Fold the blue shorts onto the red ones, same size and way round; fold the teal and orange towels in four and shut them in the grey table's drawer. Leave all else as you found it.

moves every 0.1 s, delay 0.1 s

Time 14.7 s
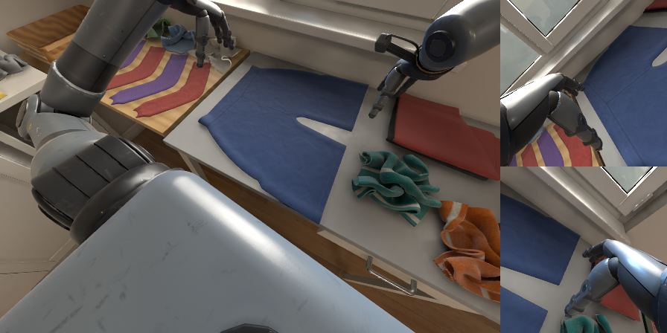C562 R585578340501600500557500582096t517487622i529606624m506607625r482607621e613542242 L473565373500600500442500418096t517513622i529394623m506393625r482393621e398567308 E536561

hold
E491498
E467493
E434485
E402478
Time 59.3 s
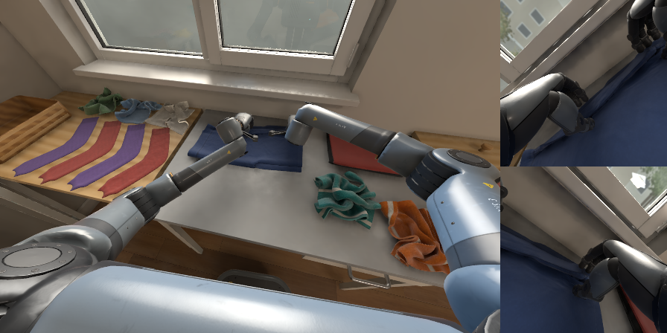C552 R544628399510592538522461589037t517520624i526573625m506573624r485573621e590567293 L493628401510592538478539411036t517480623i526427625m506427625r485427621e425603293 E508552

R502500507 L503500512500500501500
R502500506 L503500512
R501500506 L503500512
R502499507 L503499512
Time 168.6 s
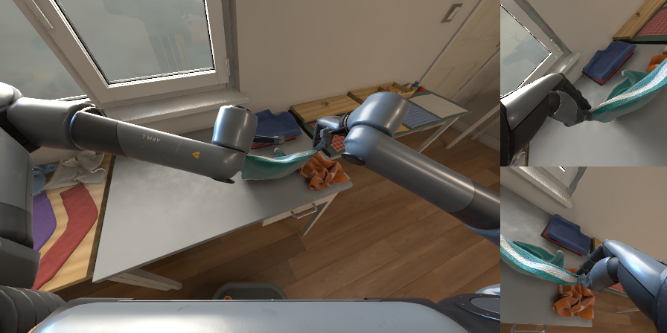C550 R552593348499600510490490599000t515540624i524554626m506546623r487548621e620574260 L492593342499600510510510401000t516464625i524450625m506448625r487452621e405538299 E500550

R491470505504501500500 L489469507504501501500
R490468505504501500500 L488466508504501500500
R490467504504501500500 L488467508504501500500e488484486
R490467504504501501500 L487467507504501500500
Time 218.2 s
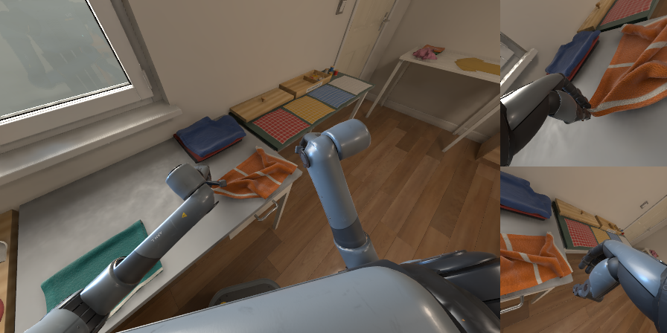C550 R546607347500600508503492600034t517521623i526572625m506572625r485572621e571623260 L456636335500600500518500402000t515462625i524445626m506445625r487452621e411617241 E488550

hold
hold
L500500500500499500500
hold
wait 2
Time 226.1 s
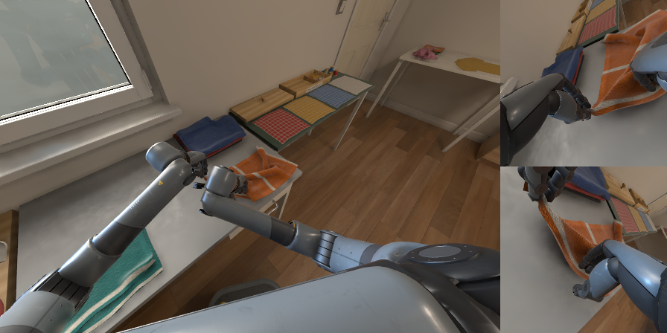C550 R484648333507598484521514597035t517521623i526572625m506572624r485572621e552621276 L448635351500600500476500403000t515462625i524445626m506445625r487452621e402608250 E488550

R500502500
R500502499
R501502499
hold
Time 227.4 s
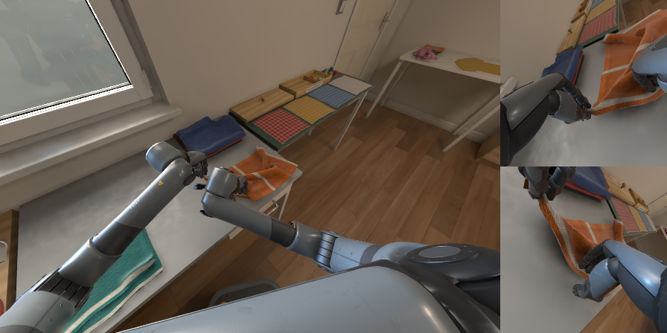C550 R484649333507599484521514597034t517521623i526572624m506572624r485572621e552621276 L448635351500600500476500403000t515462625i524445626m506445625r487452621e402608250 E488550

hold
R500502500i500500501
R500502499500501500500
R499502498
R497502497m500500501r500500499
R495502495
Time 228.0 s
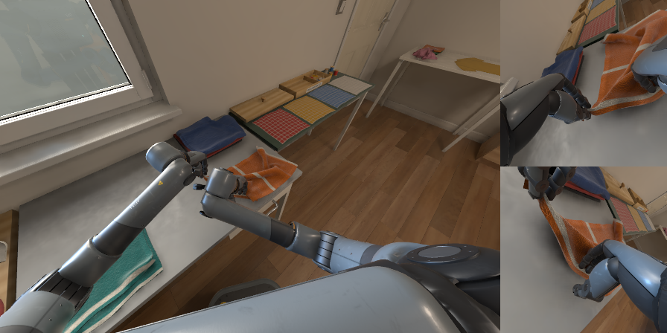C550 R483649333507599485521513597034t517521623i526572625m506572624r485572621e552621276 L448635351500600500476500403000t515462625i524445626m506445625r487452621e402608250 E488550

R494502494
R492502493
R491501492m500500499r500500501
R491501491
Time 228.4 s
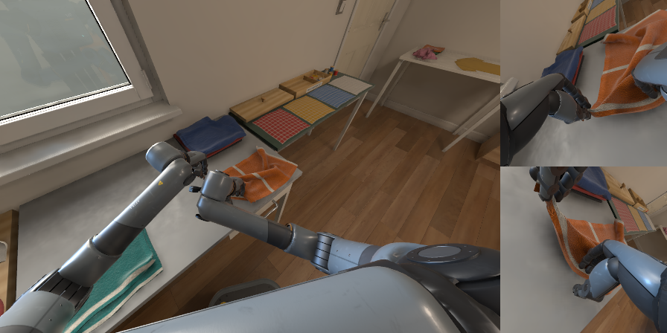C550 R480649331507599485522513597034t517521623i526572625m506572625r485572620e550622275 L448635351500600500476500403000t515462625i524445626m506445625r487452621e402608250 E488550

R490501491
R490501491
R490501492
R490501491
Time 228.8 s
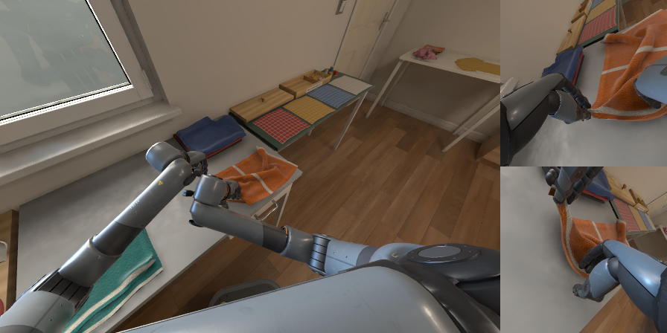C550 R477649327507599485522514597034t517521623i526572625m506572624r485572621e547622274 L448635351500600500476500403000t515462625i524445626m506445625r487452621e402608250 E488550

R490501491
R491501492
R492501493
R493501494
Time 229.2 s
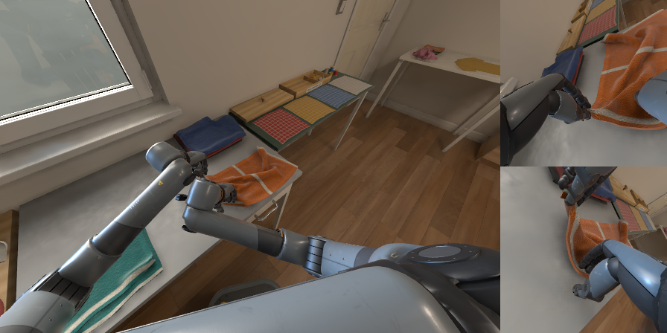C550 R473649324507599484522514597034t517521623i526572625m506572624r485572621e545622273 L448635351500600500476500403000t515462625i524445626m506445625r487452621e402608250 E488550

R494501495
R496501496
R497501497e495501495
R498501498
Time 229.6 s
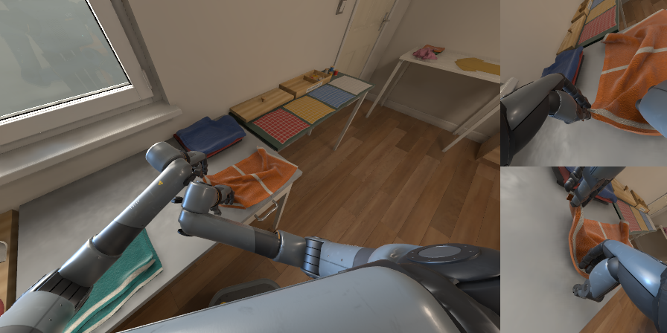C550 R471649322507599485522514597034t517521623i526572625m506572624r485572621e543622272 L448635351500600500476500403000t515462625i524445626m506445625r487452621e402608250 E488550

hold
hold
hold
R500497498502498500500
R500492496504496500500
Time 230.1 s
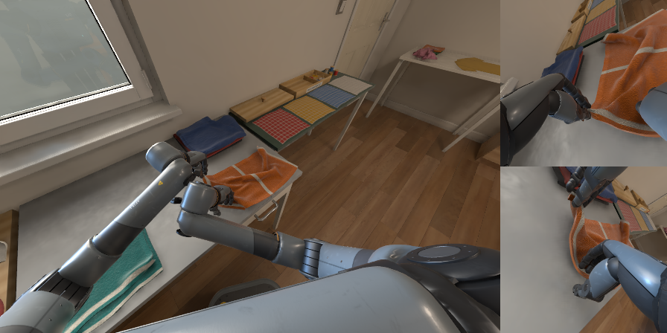C550 R470649321507599484522514597034t517521623i526572625m506572624r485572621e542622271 L448635351500600500476500403000t515462625i524445626m506445625r487452621e402608250 E488550

R500488495507495501500
R501485495509493502500
R503488496510492502500
R504492498511492502500
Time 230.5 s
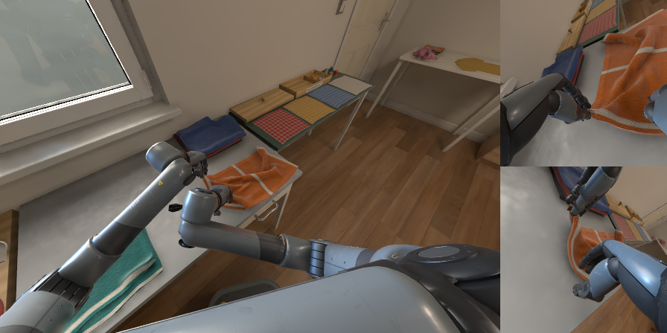C550 R470644320506600497512502599034t517521623i526572625m506572624r485572621e546623271 L448635351500600500476500403000t515462625i524445626m506445625r487452621e402608250 E488550

R507495500510492502500
R511497502510491502500
R514497504510491502500
R515497505510492502500
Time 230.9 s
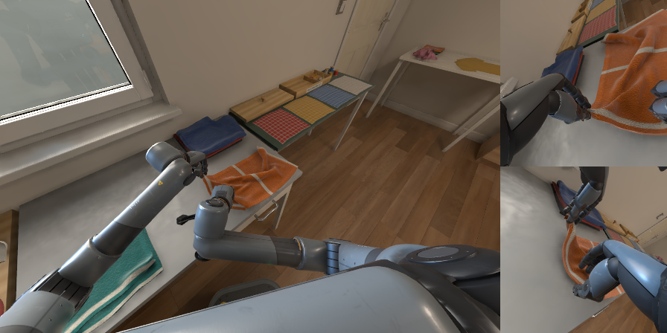C550 R474642321502599514499486599034t517521623i526572625m506572624r485572621e557623272 L448635351500600500476500403000t515462625i524445626m506445625r487452621e402608250 E488550

R516498507510492502500
R516499507510491502500
R516499507510491502500e535488503
R515500507509492502500
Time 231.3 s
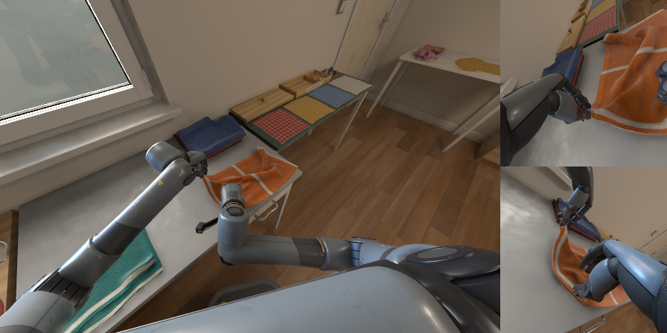C550 R481640324496596529486471595034t517521623i526572625m506572624r485572621e571620272 L448635351500600500476500403000t515462625i524445626m506445625r487452621e402608250 E488550

R512502507508493502500
R510505506507494501500
R507510504
R504513503
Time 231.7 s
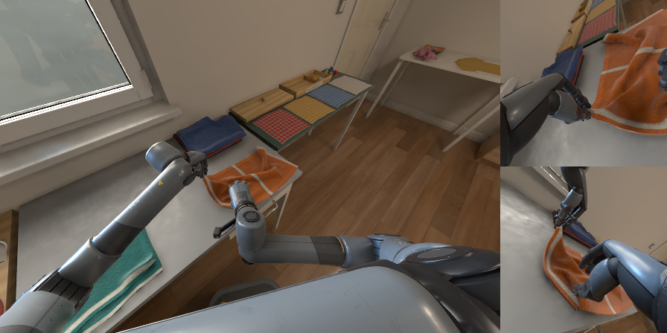C550 R486642327491592539478460589034t517521623i526572625m506572624r485572621e584614273 L448635350500600500476500403000t515462625i524445626m506445625r487452621e402608250 E488550

R502512503
R502509502
hold
R500501500
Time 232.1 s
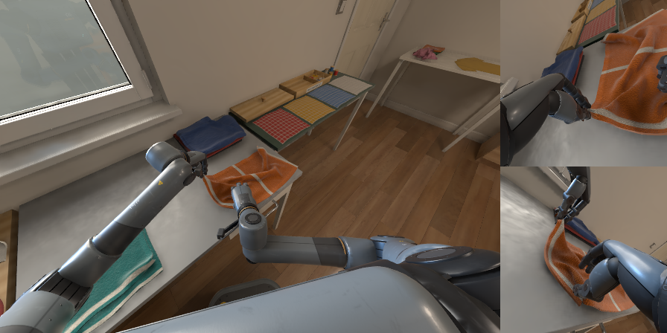C550 R487646328491592539478460589034t517521623i526572625m506572624r485572621e585614272 L448635350500600500476500403000t515462625i524445626m506445625r487452621e402608250 E488550

hold
hold
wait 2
R500500500501500501500
R500502500
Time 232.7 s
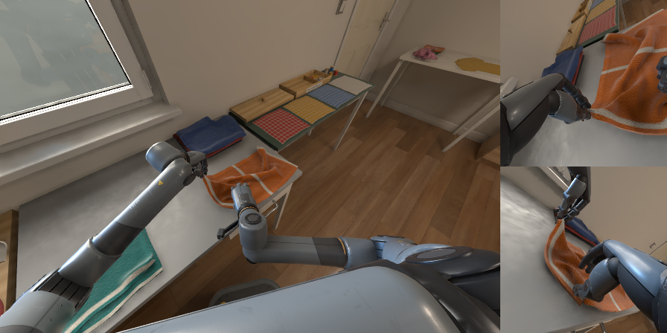C550 R487646328491592539478460589034t517521623i526572625m506572624r485572621e585614272 L448635351500600500476500403000t515462625i524445626m506445625r487452621e402608250 E488550

R501503500501500501500
R500502500
R500502500
hold
